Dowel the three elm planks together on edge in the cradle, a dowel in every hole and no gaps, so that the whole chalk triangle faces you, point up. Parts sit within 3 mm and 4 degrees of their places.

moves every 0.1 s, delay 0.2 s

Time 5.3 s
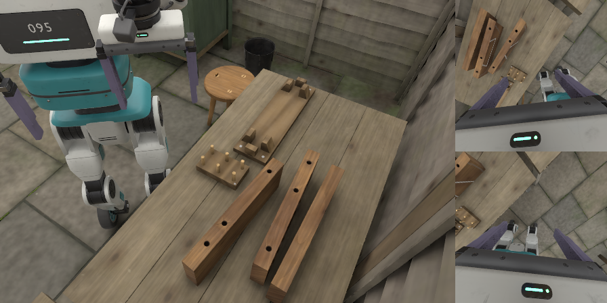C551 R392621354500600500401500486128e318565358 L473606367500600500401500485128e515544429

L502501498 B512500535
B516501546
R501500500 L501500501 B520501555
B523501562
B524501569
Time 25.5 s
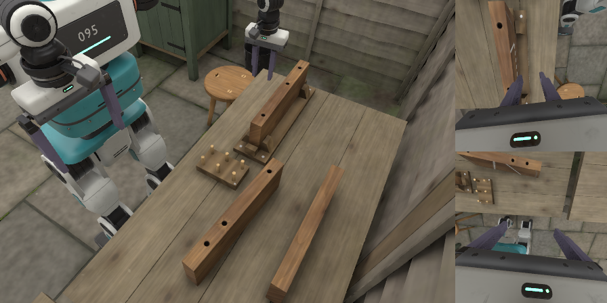C551 R439621349500600500440500420128e385569299 L536672467500600500407500536034e494596529

L485509470500481501500
L486509470499481501500
L486509471499481500500
L486509473500481500500
L487510473500481500500
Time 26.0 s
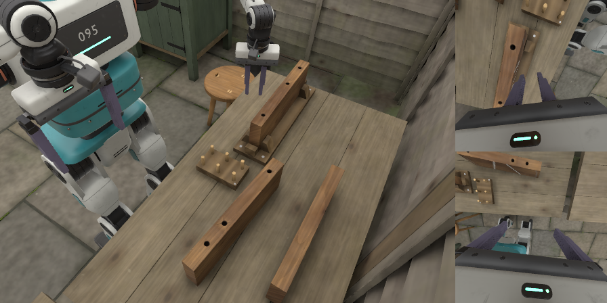C551 R439621349500600500440500420128e385569299 L528677451500600500400500502034e504597521

L487510473500481500500
L487510473500481500500e517501478
L487510473499481500500
L487510473499481500500
L486511473500481500500
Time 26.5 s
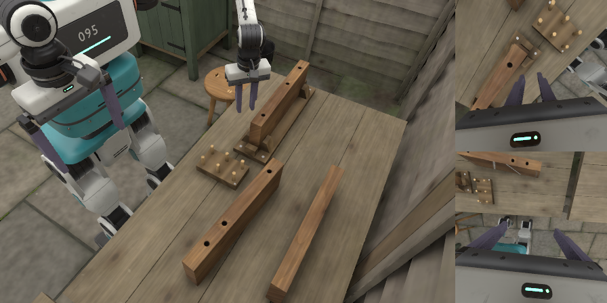C551 R439621349500600500440500420128e385569299 L521682436500600500406500467034e513599509

L487511472500481500500
L487512472499481500500
L487513472499481500500
L486514472499481500500
L486517471500481500500e509509468
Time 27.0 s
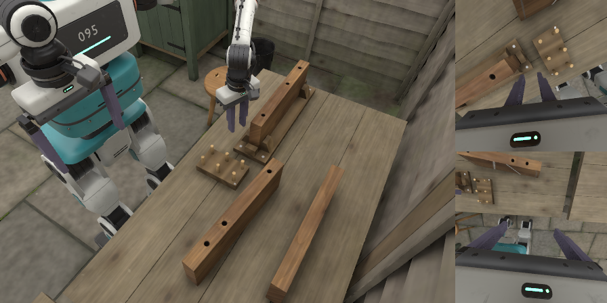C551 R439621349500600500440500420128e385569299 L513689421500600500423500436034e520603494

L486520473500482500500
L490525478500485500500
L493531485499488500500
L496528493499493500500
L499521498
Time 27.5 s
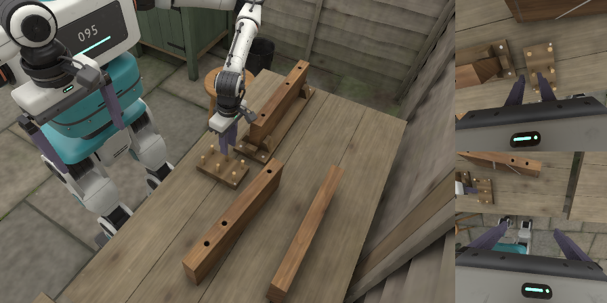C551 R439621348500600500440500420128e385569299 L507701408500600501446501416034e523611478

L500511500
hold
L500500500
hold
hold
hold
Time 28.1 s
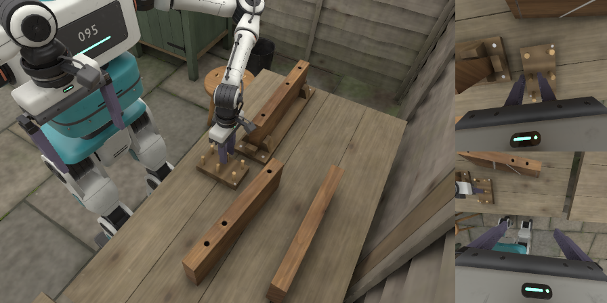C551 R439621349500600500440500420128e385569299 L507707408500600500447500415034e522614477

L501500500
hold
hold
hold
L500500501500500500466
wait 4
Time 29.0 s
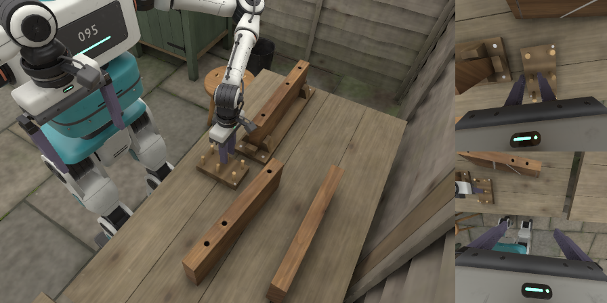C551 R439621349500600500440500420128e385569299 L507707408500600500447500415034e522614477

hold
hold
hold
L500495500
L500485500
L501472500
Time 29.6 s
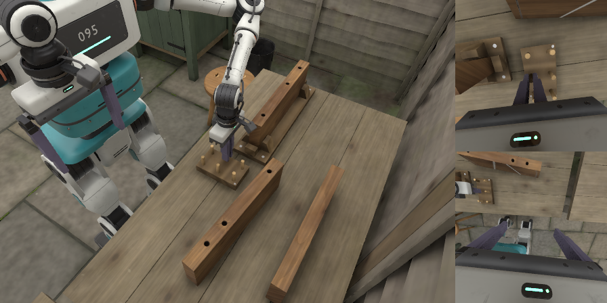C551 R439621349500600500440500420128e385569299 L507707408500600500447500415010e522614477

L502460502e503480507
L505454506e502477512
L510453512e500475520
L515456519
L520460526
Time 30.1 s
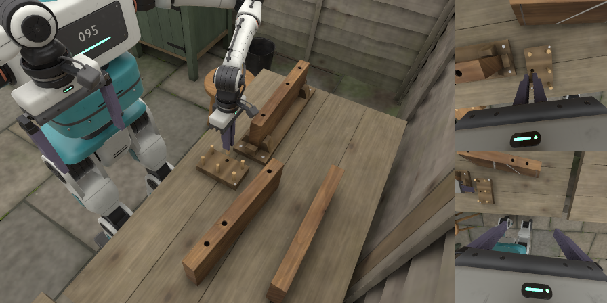C551 R439621348500600500440500420128e385569299 L508688410500600499447500415010e523604484

L525466531
L528473535
L530479537
L532483539
L532487540
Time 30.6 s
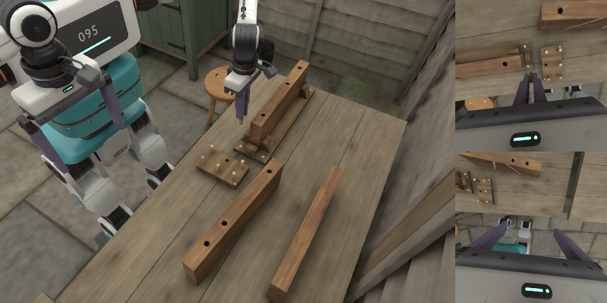C551 R439621349500600500440500420128e385569299 L521669426500600499447499415010e516596503

L532491541
L533493540
L534495541
L533496541
L533496541
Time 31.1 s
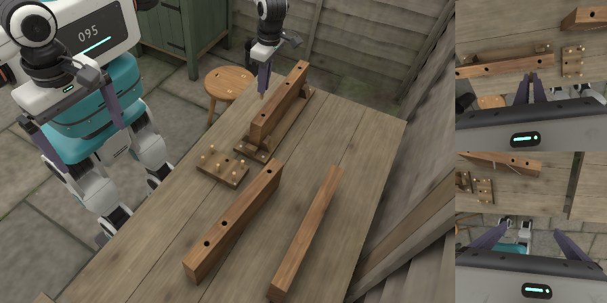C551 R439621349500600500440500420128e385569299 L539663447499600499447499415010e507596517

L533496541
L533496541
L533497541
L534497541
L534498541
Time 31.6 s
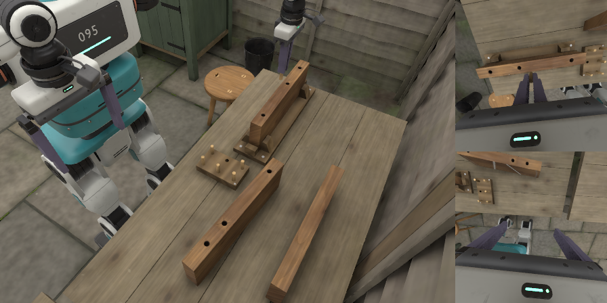C551 R439621349500600500440500420128e385569299 L557661470499600499447499415010e503596522

L533499540
Re501500500 L531502537e507496493
L526506532
L519507521
L508508509
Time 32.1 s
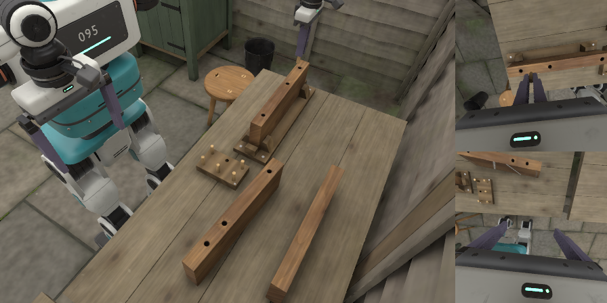C551 R439621349500600500440500420128e385569299 L573661490499600499447499415010e505595520

L502505501
hold
hold
L497507501
L495514502
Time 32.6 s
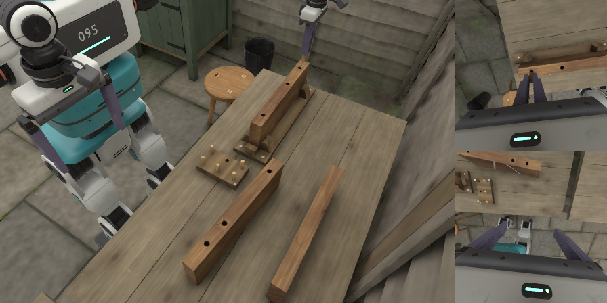C551 R439621349500600500440500420128e385569299 L578664495500600500447500415010e506595518

L496517502
L499516501
L500513500
L500511500
L500512501
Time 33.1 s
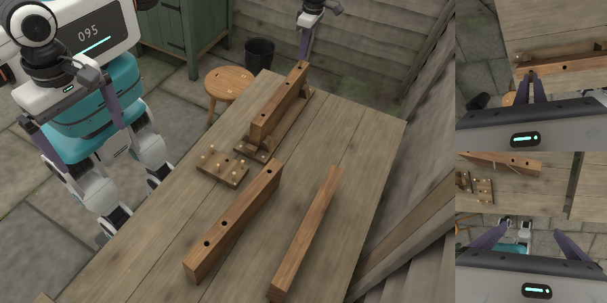C551 R439621349500600500440500420128e385569299 L576671496500600500447500415010e505596519

L499514502501500501500
L499517502
L499520503501501502500
L499522503
L499521503
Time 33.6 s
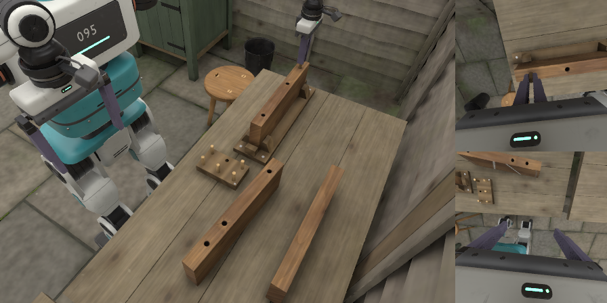C551 R439621348500600500440500420128e385569299 L576675496500600500447500415010e506597518

L499519503
L499517504
L499515504
hold
hold
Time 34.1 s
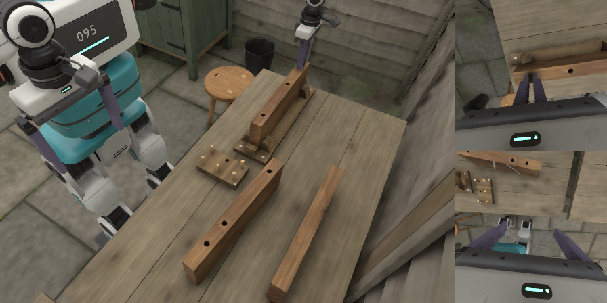C551 R438621348500600500440500420128e385569299 L576680496500600500447499415011e507598518

hold
L499507502501500501524
L499502501501500500500
L499501501
hold
hold
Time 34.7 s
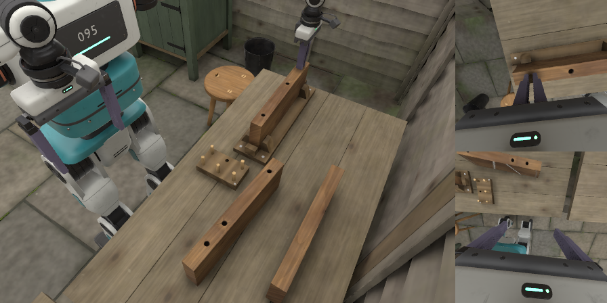C551 R439621349500600500440500420128e385569299 L576680496500600500447500415021e506598518

hold
hold
hold
L500486499
L500472498
L497460495
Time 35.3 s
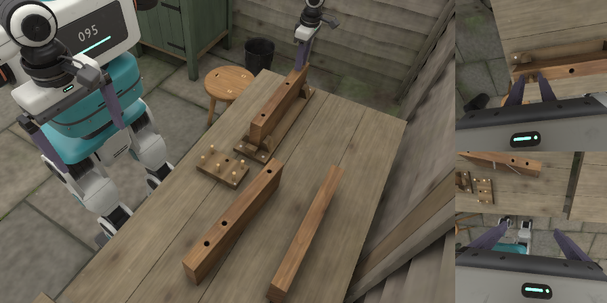C551 R439620349500600500440500420128e385569299 L576680496499600501447500415034e506598518

L492456487
L484467473
L476484460
L472498454
L472506452
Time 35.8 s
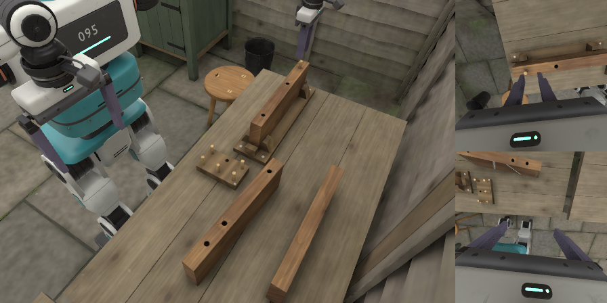C551 R439621349500600500440500420128e385569299 L571661487500600501447500415034e504595521

L472510452
Re500500500 L472509452e508498492
L472509452
L472508452499500500500
L471510452
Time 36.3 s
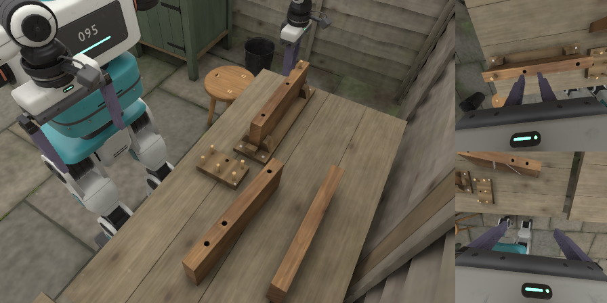C551 R439621349500600500440500420128e385569299 L557664464500600501447501415034e506596518

L472509452
L473509452
L472509453e517501472
L472509453e517498468
L472508452e516502464
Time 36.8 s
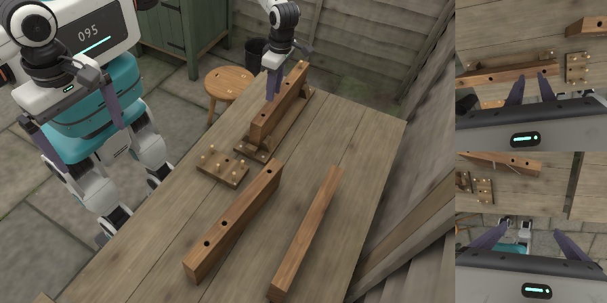C551 R439621349500600500440500420128e385569299 L540669435500600501447501415034e516597504

L472509452e515504461
L473512453
L475519457
L477528461
L485540474
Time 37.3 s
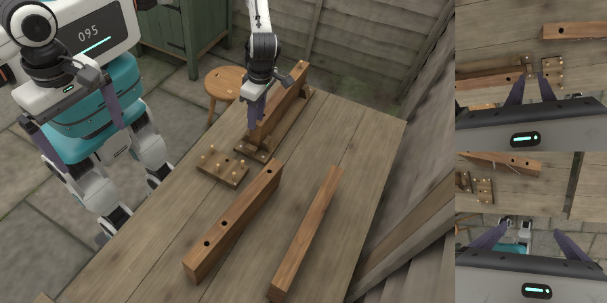C551 R439621349500600500440500420128e385569299 L525675410500600501447501415034e524599482

L492549486
L497552496e498520491
L500548499
L501536500
L500524500
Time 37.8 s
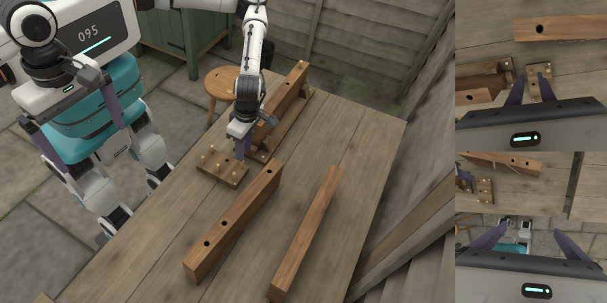C551 R439621349500600500440500420128e385569299 L519698400500600501447501415034e523610471

L500512500
hold
hold
hold
L500500500500500500465
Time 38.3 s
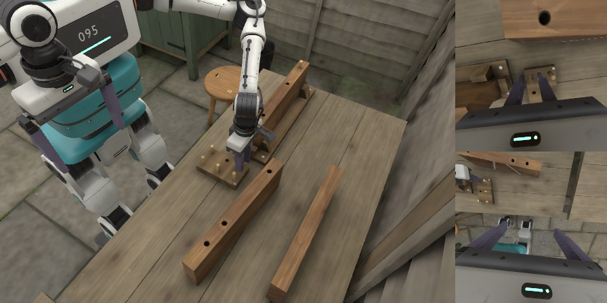C551 R439621349500600500440500420128e385569299 L519707400500600500447500415034e523614470

L500500500
hold
hold
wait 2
L500494500
L500485500
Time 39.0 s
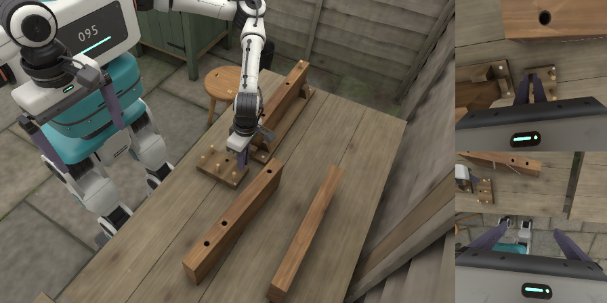C551 R439621349500600500440500420128e385569299 L519707400500600500447500415010e523614470

L501473501
L501462502
L503454505
L505452509e502476515
L510454516e500477522
